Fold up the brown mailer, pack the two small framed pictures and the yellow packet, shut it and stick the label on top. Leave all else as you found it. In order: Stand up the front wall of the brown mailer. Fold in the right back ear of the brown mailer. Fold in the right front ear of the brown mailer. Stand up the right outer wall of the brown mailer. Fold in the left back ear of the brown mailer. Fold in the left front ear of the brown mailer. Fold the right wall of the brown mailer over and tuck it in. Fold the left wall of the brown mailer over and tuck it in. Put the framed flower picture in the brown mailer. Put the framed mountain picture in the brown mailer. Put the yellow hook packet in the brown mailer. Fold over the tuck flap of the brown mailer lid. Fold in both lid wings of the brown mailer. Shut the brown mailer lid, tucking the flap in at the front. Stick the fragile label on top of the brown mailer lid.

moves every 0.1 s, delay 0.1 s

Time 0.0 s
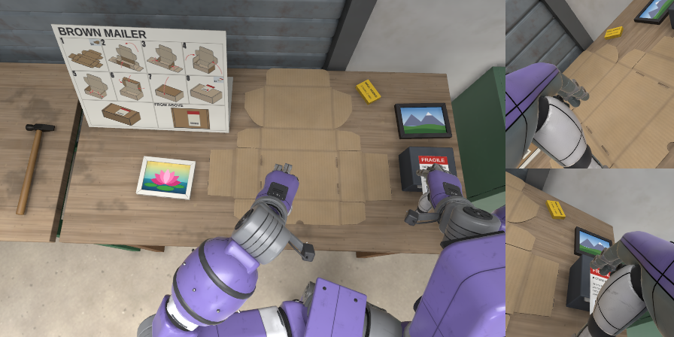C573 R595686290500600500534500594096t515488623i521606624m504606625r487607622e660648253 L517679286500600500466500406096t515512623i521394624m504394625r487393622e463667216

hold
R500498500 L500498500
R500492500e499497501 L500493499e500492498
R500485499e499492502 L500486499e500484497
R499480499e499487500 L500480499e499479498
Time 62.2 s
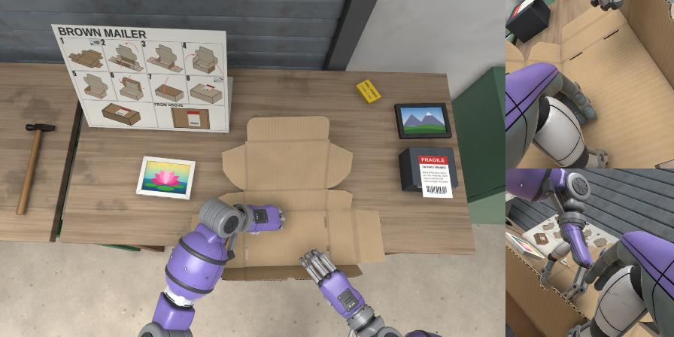C573 R537715252458572555457431558056t515508625i521579625m504579625r487580621e639702186 L509729278498600500402498481038t515481624i521427625m504426625r487425621e456693212

R500496522t499514499
R499500523t499515499 Li501491502
R499503523t498515499 Lm500496502
R500507522t498514499
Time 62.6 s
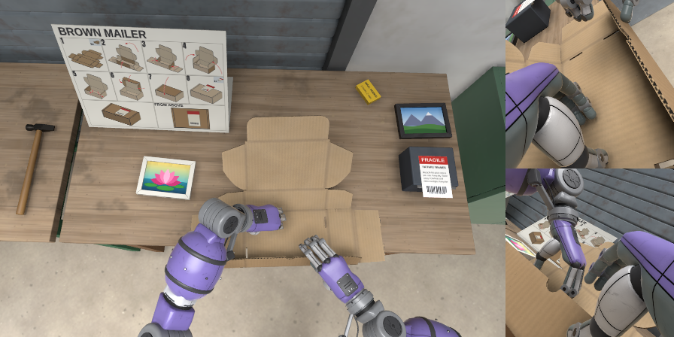C573 R537714260458572555457431558051t516513625i521579625m504579625r487580621e638700191 L509728278498600500402498481039t515481624i521427625m504426625r487425621e456693212

R501508518 Li501490502m500496502
R502499502t497506499e503496502
R504487486t497502499 Li501490501
R508478481498501500500t497498500
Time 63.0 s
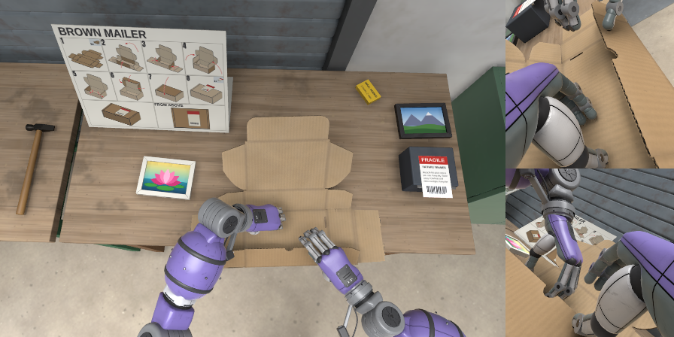C573 R537713262458572555457431557040t516524624i521579625m504579625r487580621e637699193 L509728278498600500402498481039t515481624i521427626m504426626r487425621e456693212

R513475485495502500500t497496500 Lm500496501
R519482496488504501500t499494500 Li500489501
R524490506480507502500t501493501
R526494512477508502500t502494501 Lm499496501
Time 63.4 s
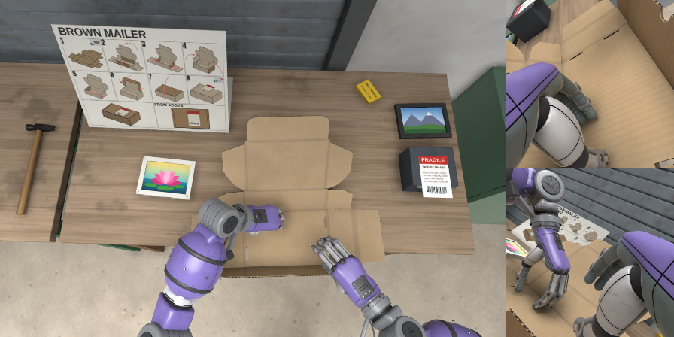C573 R544704257460578548461438568045t513519624i521579625m504579625r487580621e643692193 L509728278498600500402498481039t515481624i521427626m504425625r487425621e456694212

R527495514477508501500
R527496514477509501500
R527497514476509501500 Li501489501
R526498515476509502500e504476508
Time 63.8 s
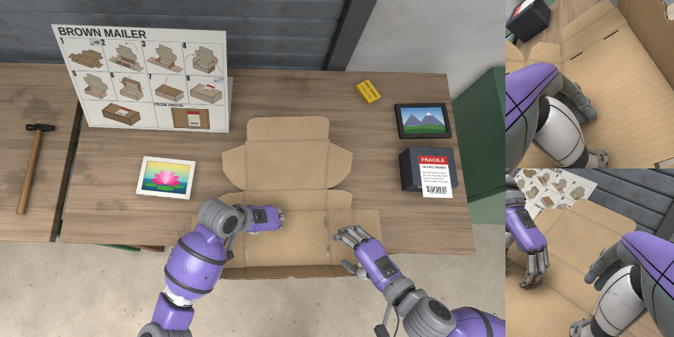C573 R556702262463590523473466590049t515515625i521579625m504579625r487580621e648679196 L509728278498600500402498481040t515481624i521426625m504425625r487425621e456694212

R524499517477508503500 Lm500497501
R526507527482507508500 Li501488501
R526516537488506515500
R526525545491506519500
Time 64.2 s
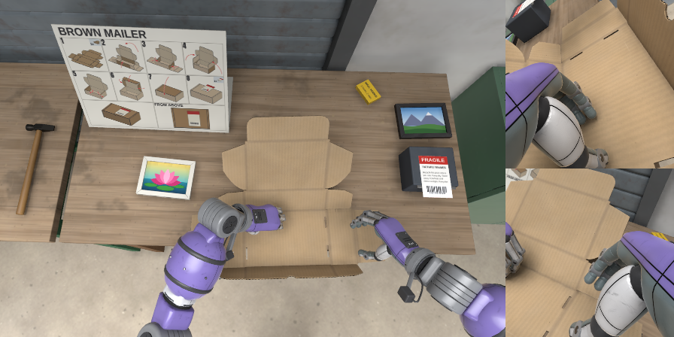C573 R567704270456590500485492599049t515515625i521579625m504579625r487580621e649672198 L509728278498600500402498481040t515481624i521426625m504425625r487425621e456694212

R523528549494506521500
R522531552495507522500
R517532548496507520500
R499530535498505513500 Lm499498501
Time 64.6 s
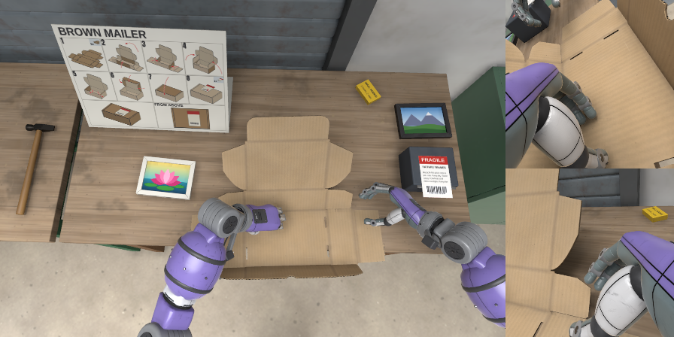C573 R576715291430571497495500600049t515515625i521579625m504579625r487580621e645679200 L509729278498600500402498481040t515481624i521426625m504425625r487425621e456694212

R481528521499502506500
R471520506500501502500
R471512497e493503504
R481506496 Li500488501
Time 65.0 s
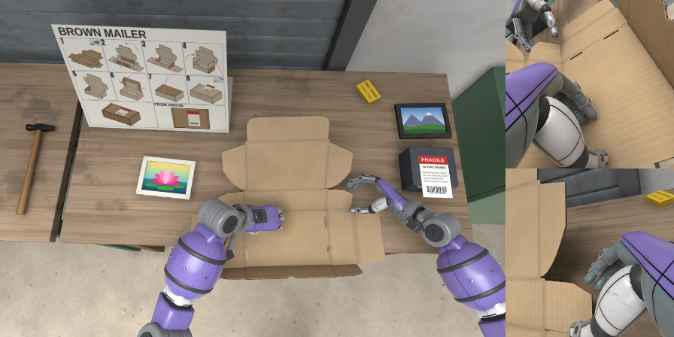C573 R568724298423564498498501600049t515515625i521579625m504579625r487580621e635688206 L509729278498600500402498481040t515481624i521426625m504425625r487425621e456694212

hold
Li500487501
hold
Li501487501
Lm500499502
R500502502
R500502503
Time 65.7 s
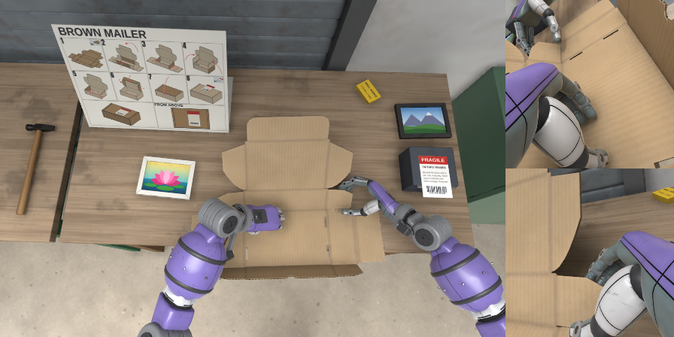C573 R565725297423564498498500600049t515515625i521579625m504579625r487580621e634688206 L509729278498600500402498481040t515481624i521426625m504425625r487425621e456693211

hold
hold
hold
R502499491500499500500 Lm500499502
R503496481 Li500486502
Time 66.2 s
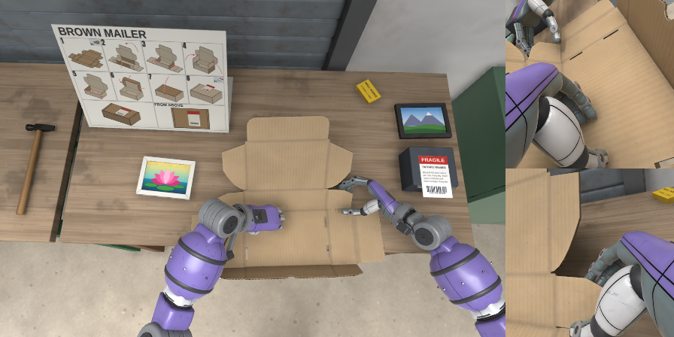C573 R565725297423564498498500600049t515515625i521579625m504579625r487580621e634688207 L509729278498600500402498481040t515481624i521426625m504425625r487425621e456693211

R501492478500499500500
R496489479
R489489481500501498500
R483491483501503496500 Lm500499501
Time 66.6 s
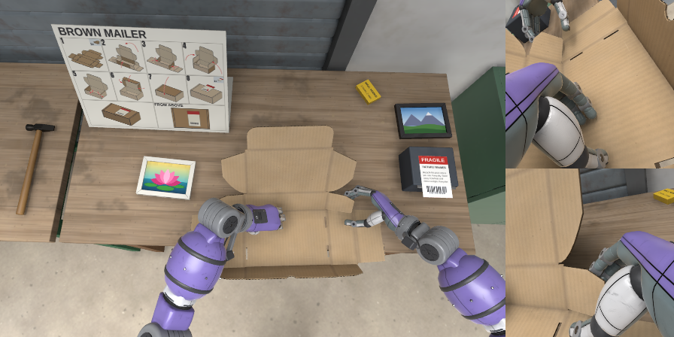C573 R565721288423564498497500600050t515515625i521581625m504579625r487580621e641686201 L509728278498600500402498481039t515481624i521427626m504425626r487425621e456693211

R480496486504506494500i500498500
R479500490506509492500 Li500485500
R478502494507511490500i501498500e484528498
R476505499508513488500i501497500e473534502
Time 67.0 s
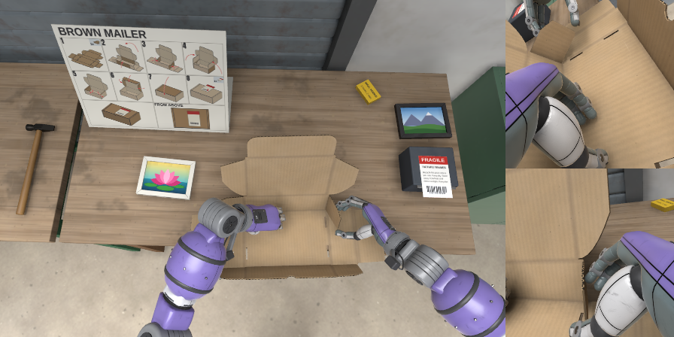C573 R557719281430571509506494600050t515515625i520581625m504579625r487580621e642687199 L509728278498600500402498481039t515481624i521426626m504425626r487425621e456693211

R473508502509514486500e465534507 Lm500499501
R472510506510514485500 Li500485501
R475514509510513485500
R478517513509511486500 Li500485501
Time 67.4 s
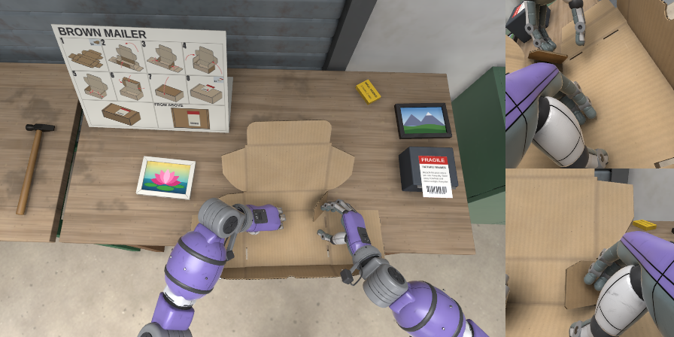C573 R547721282449580532523477595049t515514625i521578625m504579625r487580621e628701201 L509729278498600500402498481040t515481624i521426625m504425625r487425621e456694211

R484516512507508490500
R501503502500500500500i500501500 Lm500500501
R516491492493492509500 Li500484501
R523488491490488513500i500502500
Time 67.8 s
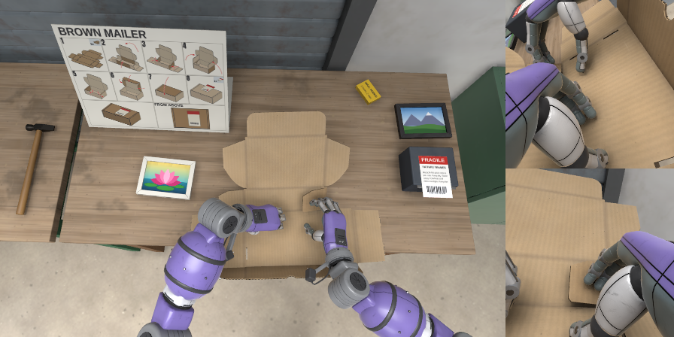C573 R542725285462582543529466589048t515514625i521578625m504579625r487580621e617707203 L509729278498600500402498481040t515481624i521426625m504425625r487425621e456694212

R525490492489487514500
R529493489487488512500e544468488
R535496483486488510500 Lm500501501
R540499477484487508500
